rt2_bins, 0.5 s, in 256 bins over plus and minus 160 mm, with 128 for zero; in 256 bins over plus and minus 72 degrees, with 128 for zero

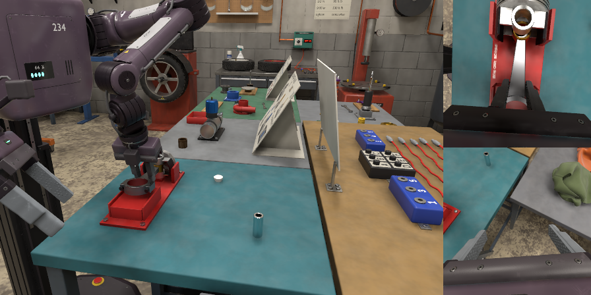R 462 -265 201, 50 35 -79, 72 -68 16, 110. L 319 82 64, -6 26 -96, 96 28 1, 28. Base. Camera 838 -504 438, -42 84 -35, 89 45 1

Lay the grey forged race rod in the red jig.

0 128 128 128 128 128 128 0 125 133 122 134 130 128 227 128 128 128
